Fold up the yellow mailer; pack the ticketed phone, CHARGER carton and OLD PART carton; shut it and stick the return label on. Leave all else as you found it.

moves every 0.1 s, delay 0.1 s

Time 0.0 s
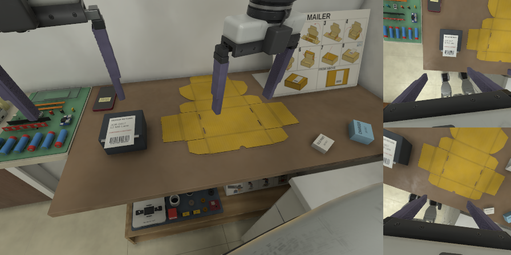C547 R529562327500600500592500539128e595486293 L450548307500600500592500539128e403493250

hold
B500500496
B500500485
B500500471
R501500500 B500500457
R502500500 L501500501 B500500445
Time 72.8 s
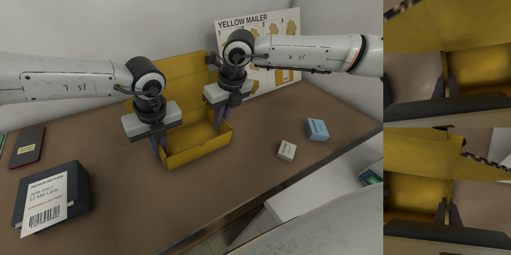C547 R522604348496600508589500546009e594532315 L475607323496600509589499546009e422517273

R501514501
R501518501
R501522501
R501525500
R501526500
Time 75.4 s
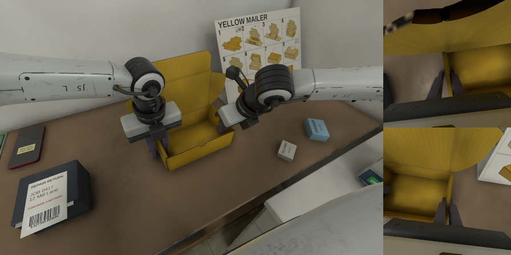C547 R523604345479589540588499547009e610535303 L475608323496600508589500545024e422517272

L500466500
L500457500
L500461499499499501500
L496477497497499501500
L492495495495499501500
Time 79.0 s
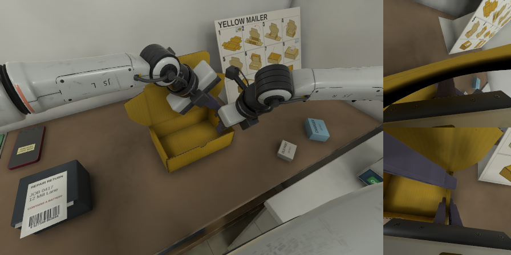C547 R523604345479589540588500547009e610535303 L520587353553573543571434525000e427528276

L501507501500499500500
L501509501
L501510501
L500511500
L500514500
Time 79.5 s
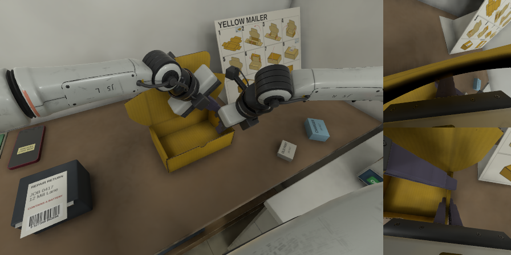C547 R523605345479589540588500547009e611536303 L521589354553572544570433525000e428529276

L500515500
L500517500
hold
L499516499
hold
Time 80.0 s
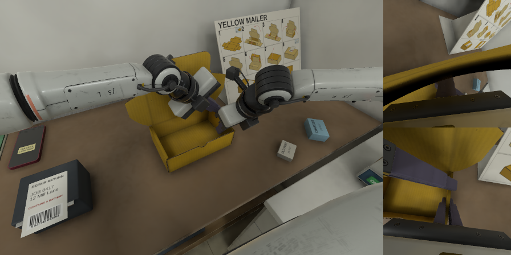C547 R523605345479589540588500547009e611536303 L521590354554571544569432524000e428530276

hold
L498506498
L497499498
L496496498
R502499502 L495496497
R502500502500501500500 L496502497
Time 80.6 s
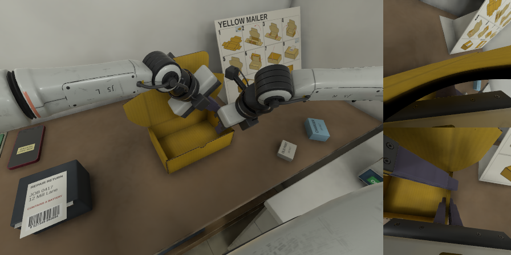C547 R523604345478589540588500548009e610535303 L521589353553572544570433525000e428529276

L497508499
L498512499
L498516499
L498521499
L498525499
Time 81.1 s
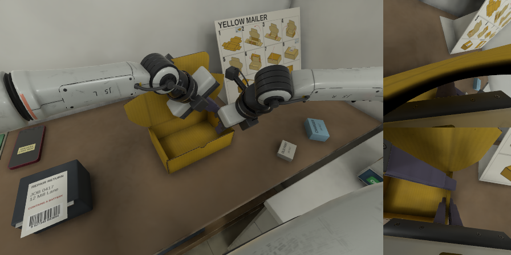C547 R523605346478589540588500548009e611536304 L520590354555571545569432524000e427530276

L498525499
L498524499
hold
hold
R501499501500501500516 L499509499
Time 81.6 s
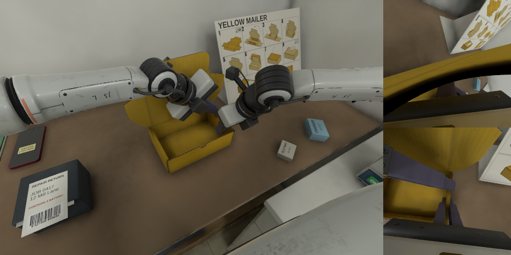C547 R523605346478589540588500548009e611536304 L520590354555570545568431524000e426531276

L498497499
L496488496
L492482492
L479483483
R500501499 L468487472499499501500e462478483
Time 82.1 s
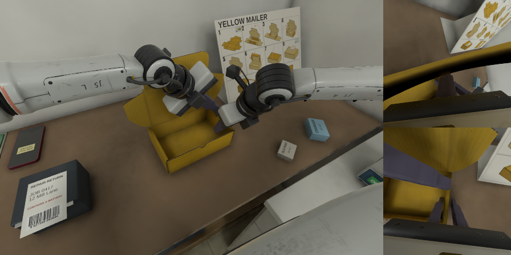C547 R523604345478589540588500547025e611535303 L515584349553573544571434525000e421525273

L472492460499496501500
R501498498 L482496452497492501500
R504486493 L480498452494484501500e478481483
R506472488 L472499457492476501540e484487486
R508466484 L463499464492471502540
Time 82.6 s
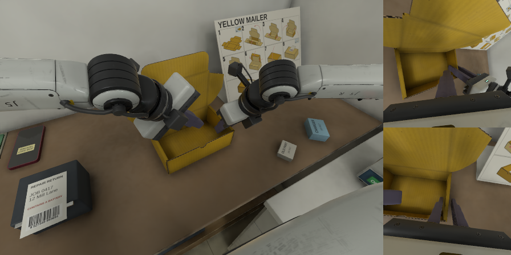C547 R524600343478589540588500547025e612535302 L502582328543576548565437542000e408514265

R510465485 L457500470491470503540
R517465497498500499500 L453501473491470502540
R526467511495499498500 L452501473491470502540
R535476520489499497500 L452501473491469500540e489486484
R541487524483499496500 L452500473491469498540e485489481
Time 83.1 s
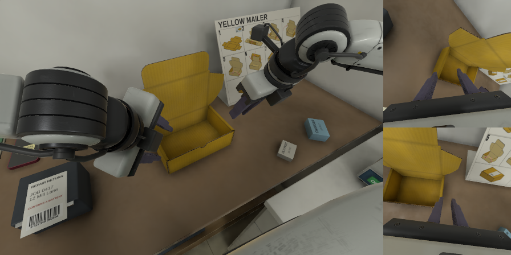C547 R534581342480591535588501548025e618531295 L479581312512585552532447579073e401506257

R543492526481498496500 L451501473491469496525e481494479
R544493526481498496500 L451501474492469496500e479497478
R545494525481498495500 L450501479492470496500e479499476
R542495524482498495500 L449501485492470496500
R527497516489499496500e485492515 L447502496493469495500
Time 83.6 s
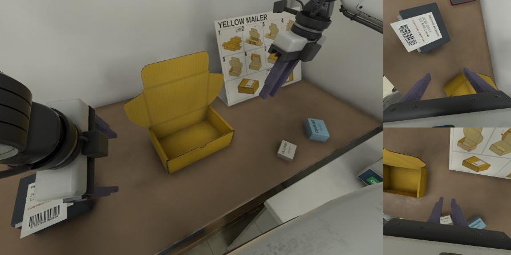C547 R560576357486599496586514549025e612528301 L449582298492592538473461588107e388504242

R510500506 L447502507495469494500
R502500501 L448502515496470493500
L451501520497470492500
L451502523498470492500
L452502523499471493500
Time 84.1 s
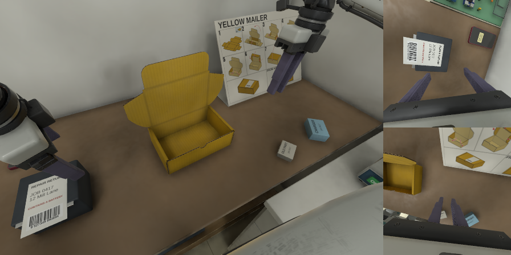C547 R563576358488599493586514548025e611527302 L424582305488596526428474564107e381509235

L452502522500471493500e497505497
L452501523501471493500
L451501523503471493500
L451502523504470493500
L451501523505470494500
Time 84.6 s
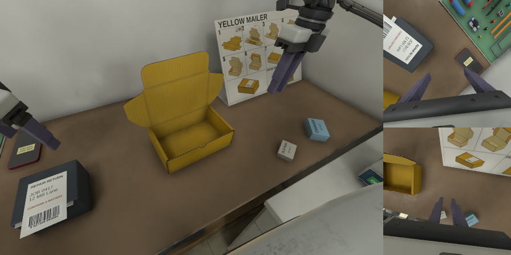C547 R563576359488599494587514548025e611527302 L395583319490598520401488509107e379514234

L451501523506470494500
L451501524506470494500
L454502523506472494500
L471501515504482497500
L489500506
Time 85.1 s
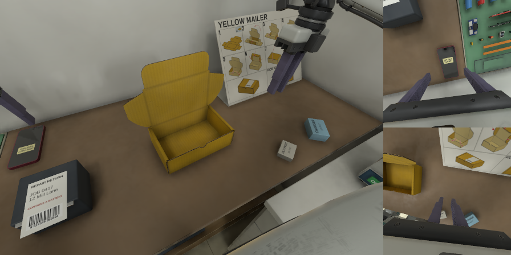C547 R563576358488599494587514548025e611527302 L371584329491597523408500461107e380518238

hold
hold
hold
hold
L499520503
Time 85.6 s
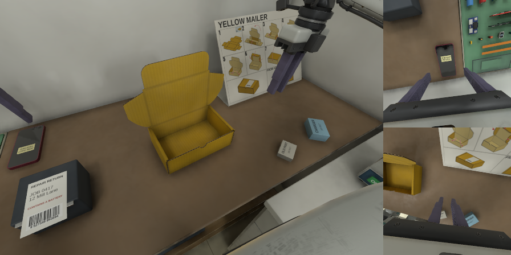C547 R563576359488599494587514548025e611527302 L371584330490597523409500459107e380518239

L497541505
L497551505e501519509
L498546504
L500531502
L500516501
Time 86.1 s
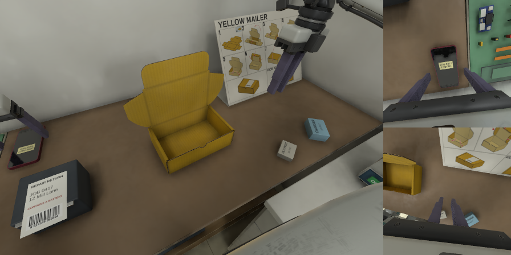C547 R563576358488599493587514548025e611527302 L369606332490597523409500459107e381527243

L500505501
hold
hold
L500500499500500500461
hold
L500500500
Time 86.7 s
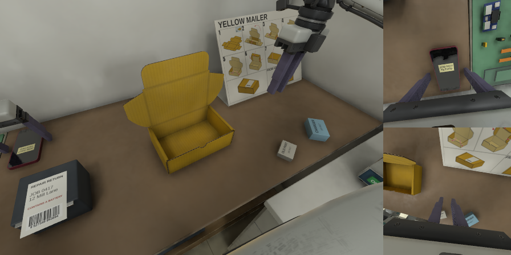C547 R563576359488599494587514548025e611527302 L369607332489597523409500459107e381528243

hold
hold
hold
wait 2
L500497500
L500491500500500500490
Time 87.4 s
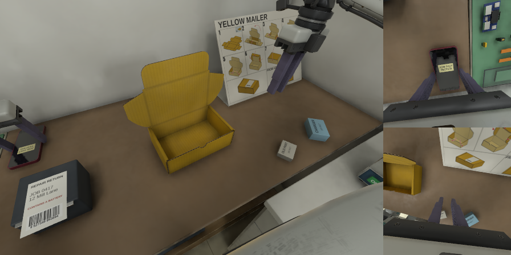C547 R563576359488599494587514548025e611527302 L369607332489597524409500459076e381528243

L500477500500501500500
L501458500500503500500
L506448497500506500500
L516451492500510500500
L528464487500514501500
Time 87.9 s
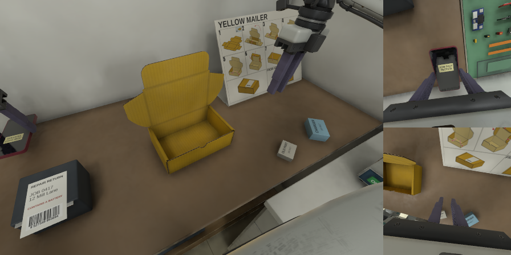C547 R563576358488599493587514548025e611527302 L370592332491597524407500464076e380522240

L539480481500515501500
L547492477500514500500e493490481
L550498476499514499500
L550500476499515500500
L550501476499515500500
